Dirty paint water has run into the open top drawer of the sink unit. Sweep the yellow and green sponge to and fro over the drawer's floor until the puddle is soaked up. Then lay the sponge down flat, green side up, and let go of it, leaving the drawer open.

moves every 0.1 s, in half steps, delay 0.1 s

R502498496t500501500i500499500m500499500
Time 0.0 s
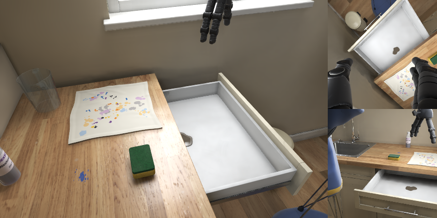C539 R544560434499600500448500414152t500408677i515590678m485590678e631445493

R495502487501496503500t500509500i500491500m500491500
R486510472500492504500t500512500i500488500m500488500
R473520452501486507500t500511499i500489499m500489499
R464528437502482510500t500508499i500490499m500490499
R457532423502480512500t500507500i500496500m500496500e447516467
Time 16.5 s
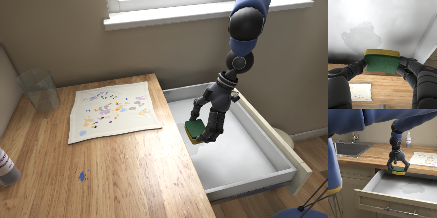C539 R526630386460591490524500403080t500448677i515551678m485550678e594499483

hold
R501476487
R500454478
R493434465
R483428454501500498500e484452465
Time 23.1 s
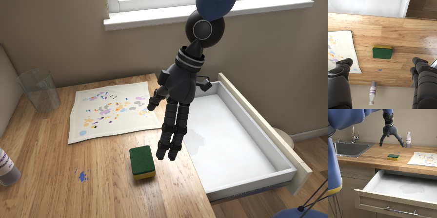C539 R493594353461591490524500403152t500408676i515591678m485591678e578480449

done
